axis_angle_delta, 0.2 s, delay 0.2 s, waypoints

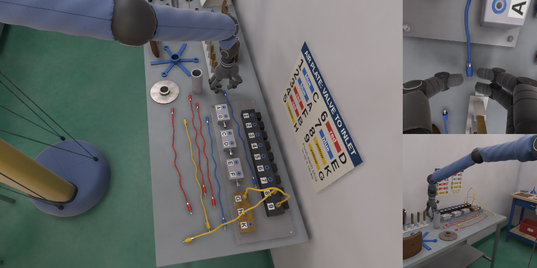R 406 -1027 33, 1 0 -100, -38 93 0, 20, tips 0 -22 159, 15 20 161, -15 20 160. Base. Camera -386 -1089 1041, 46 11 -88, 20 -98 -1

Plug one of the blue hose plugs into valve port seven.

position: 0.0 -0.1 0.7; rotation: 0.97 0.12 -0.23 0.2; gripper: 2.0; thumb: 0.0 0.1 0.0; index: 0.0 -0.1 0.0; middle: 0.0 0.0 0.0
base: 0.0 0.0 0.0
